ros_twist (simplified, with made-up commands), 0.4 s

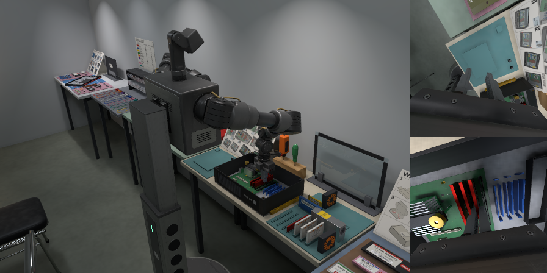R 457 -78 51, 0 0 -100, 3 -100 0, 5. L 372 373 232, 0 0 -100, 80 -61 0, 33. Base. Camera -601 -1277 1054, 46 78 -42, 84 -53 -7

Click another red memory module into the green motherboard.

right_twist: {linear: {x: 0.000, y: 0.001, z: -0.017}, angular: {x: 0.00, y: 0.00, z: 0.00}}
right_gripper: {position: 0.000}
left_twist: {linear: {x: 0.000, y: 0.000, z: 0.000}, angular: {x: 0.00, y: 0.00, z: 0.00}}
left_gripper: {position: 0.034}
cmd_vel: {linear: {x: 0.000, y: 0.000}, angular: {z: 0.000}}
